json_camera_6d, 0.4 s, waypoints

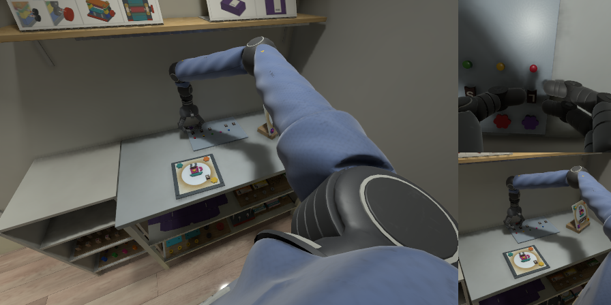R -232 -140 1076, 0 74 67, -93 25 -27, 21, tips 0 -23 159, 15 21 160, -15 21 160. Camera 1493, 0 -72 -69
{"arm": {"position": [-0.232, -0.140, 1.076], "rotation": [0.365, 0.625, -0.690, -0.931, 0.246, -0.270], "gripper": 0.021, "thumb": [0.000, -0.023, 0.159], "index": [0.015, 0.021, 0.160], "middle": [-0.015, 0.021, 0.160]}}

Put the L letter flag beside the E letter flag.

{"arm": {"position": [-0.239, -0.143, 1.105], "rotation": [0.366, 0.634, -0.681, -0.931, 0.250, -0.267], "gripper": 0.021, "thumb": [0.000, -0.023, 0.159], "index": [0.015, 0.021, 0.160], "middle": [-0.015, 0.022, 0.160]}}
